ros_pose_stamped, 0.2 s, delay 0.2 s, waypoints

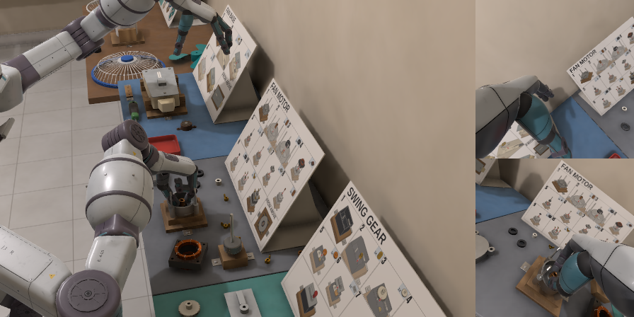R 639 23 58, 5 1 -100, 96 28 5, 2, tips 21 43 152, 24 75 155, 9 56 79. L 709 397 321, 0 0 -100, -100 0 0, 119, tips 22 14 152, 30 -130 154, 6 -130 154. Camera 737 -1275 1004, 3 84 -54, 100 -5 -2
right_pose: {position: {x: 0.6391, y: 0.0228, z: 0.0584}, orientation: {x: 0.600, y: 0.800, z: 0.019, w: 0.014}}
right_gripper: {position: 0.0025}
right_thumb: {thumb_x: 0.0211, thumb_y: 0.0426, thumb_z: 0.1522}
right_index: {index_x: 0.0237, index_y: 0.0749, index_z: 0.1548}
right_middle: {middle_x: 0.0089, middle_y: 0.0561, middle_z: 0.0789}
left_pose: {position: {x: 0.7092, y: 0.3973, z: 0.3208}, orientation: {x: 0.707, y: -0.707, z: 0.000, w: 0.000}}
left_gripper: {position: 0.1190}
left_thumb: {thumb_x: 0.0215, thumb_y: 0.0137, thumb_z: 0.1519}
left_index: {index_x: 0.0299, index_y: -0.1296, index_z: 0.1536}
left_middle: {middle_x: 0.0058, middle_y: -0.1301, middle_z: 0.1545}

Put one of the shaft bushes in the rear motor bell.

right_pose: {position: {x: 0.6392, y: 0.0229, z: 0.0579}, orientation: {x: 0.599, y: 0.801, z: 0.019, w: 0.015}}
right_gripper: {position: 0.0057}
right_thumb: {thumb_x: 0.0210, thumb_y: 0.0399, thumb_z: 0.1522}
right_index: {index_x: 0.0237, index_y: 0.0764, index_z: 0.1548}
left_pose: {position: {x: 0.7092, y: 0.3973, z: 0.3210}, orientation: {x: 0.707, y: -0.707, z: 0.000, w: 0.000}}
